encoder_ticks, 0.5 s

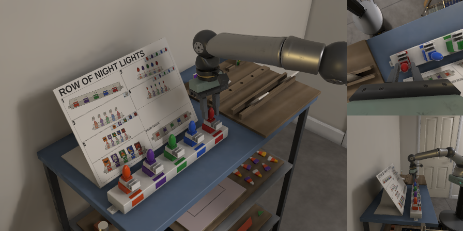R joints -24 64 -55 58 53 87 -160, 688 40 961, -13 12 -98, 66 75 0, 30. Torso joints 538. Base. Camera 493 1015 1703, 24 -76 -61, -95 -30 0
1772,2781,1422,2708,2646,3043,226,30,538,0,0,2048

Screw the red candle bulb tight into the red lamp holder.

1778,2782,1435,2696,2622,3046,151,16,538,0,0,2048
